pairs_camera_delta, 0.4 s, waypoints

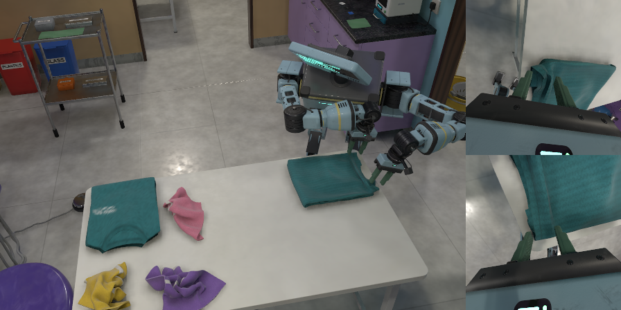R 540 -17 1994, -14 77 62, -98 -1 -21, 45. L 591 106 1845, -34 75 57, -93 -17 -34, 45. Base. Camera 2172, -5 -76 -65

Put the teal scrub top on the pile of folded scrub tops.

R: position x=-32 y=-26 z=-30 rotation rx=+1.3 ry=+3.8 rz=-5.3 grip=+4 | L: position x=-35 y=-23 z=-27 rotation rx=+1.5 ry=+6.5 rz=-7.8 grip=+5 | base forward=+0 left=+0 turn_left=+0.0
